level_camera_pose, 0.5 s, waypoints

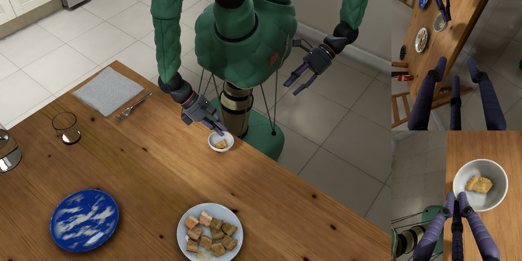R 89 935 760, 69 67 -27, -30 -7 -95, 10. L 324 842 879, -70 57 -44, -30 32 90, 42. Camera 1000, 0 78 63, 100 0 0
R522734440569567473470493405010 L581710470430557456470532590042

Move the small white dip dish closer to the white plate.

R523743440570567475473493404007 L561721459433570476503535594042
